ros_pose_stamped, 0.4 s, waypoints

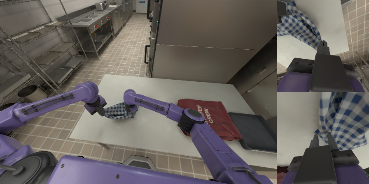R 453 107 40, 0 1 -100, 68 73 1, 33. L 358 271 172, 0 -1 -100, -83 56 0, 2. Base. Head 8 50. Camera 126 11 691, 64 9 -77, 14 -99 0
right_pose: {position: {x: 0.4531, y: 0.1075, z: 0.0397}, orientation: {x: 0.367, y: 0.930, z: 0.003, w: 0.000}}
right_gripper: {position: 0.0326}
left_pose: {position: {x: 0.3583, y: 0.2713, z: 0.1723}, orientation: {x: 0.467, y: -0.884, z: 0.003, w: 0.000}}
left_gripper: {position: 0.0018}
base: {forward: 0.0000, left: 0.0000, turn_left: 0.000}
head: {pan: 0.139, tilt: 0.871}

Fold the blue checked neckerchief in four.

right_pose: {position: {x: 0.4517, y: 0.1103, z: 0.0201}, orientation: {x: 0.369, y: 0.929, z: 0.000, w: 0.002}}
left_pose: {position: {x: 0.3584, y: 0.2712, z: 0.1724}, orientation: {x: 0.467, y: -0.884, z: 0.002, w: 0.000}}
left_gripper: {position: 0.0000}
